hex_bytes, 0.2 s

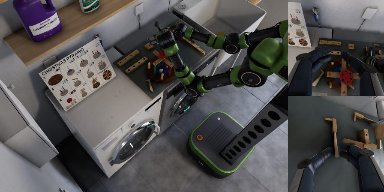R 207 1308 1261, -2 78 63, 64 -47 60, 13, tips 0 -16 145, 12 15 147, -12 15 147. L 66 1014 1006, -49 70 52, 73 0 68, 21, tips 0 20 145, 12 -18 147, -12 -18 146. Base. Camera 2198, 1 86 51, 100 -1 0

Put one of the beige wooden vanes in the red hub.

8007FC805800800800F648008248008007DD8008007DD800800800800800800800D51800800800800800800800800800800800800
